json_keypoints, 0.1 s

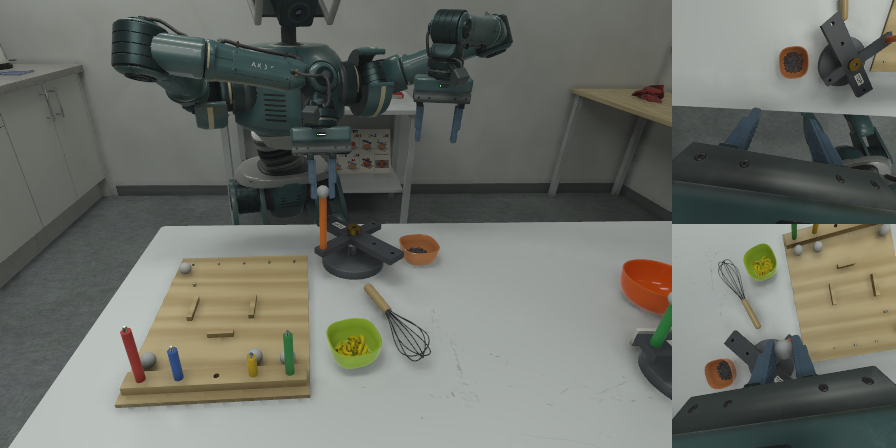R 433 -43 948, 39 -9 -91, -25 -97 -1, 23. L 379 228 1021, 0 0 -100, -46 -89 0, 64. Base. Camera 1106 -262 1265, -83 30 -48, 34 94 1
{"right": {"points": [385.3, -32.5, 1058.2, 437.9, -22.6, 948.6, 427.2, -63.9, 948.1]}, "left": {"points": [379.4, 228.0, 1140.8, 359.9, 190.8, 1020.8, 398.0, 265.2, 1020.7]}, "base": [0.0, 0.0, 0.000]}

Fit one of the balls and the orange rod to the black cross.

{"right": {"points": [385.3, -32.7, 1055.9, 439.5, -16.4, 946.5, 425.6, -70.4, 945.8]}, "left": {"points": [379.9, 227.9, 1140.3, 360.4, 190.7, 1020.4, 398.5, 265.1, 1020.3]}, "base": [-0.2, 0.0, 0.000]}
